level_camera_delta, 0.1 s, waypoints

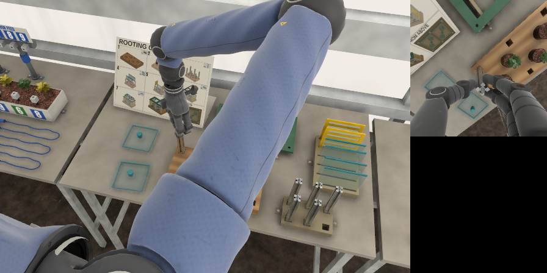R -104 932 764, 0 100 -4, 50 -4 -86, 11, tips 0 -16 176, 15 17 177, -15 18 178. Base. Camera 1111, -1 79 61, 100 1 0

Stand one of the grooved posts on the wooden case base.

R501511500500500500490t500511496i500491497m500490496 B500500500
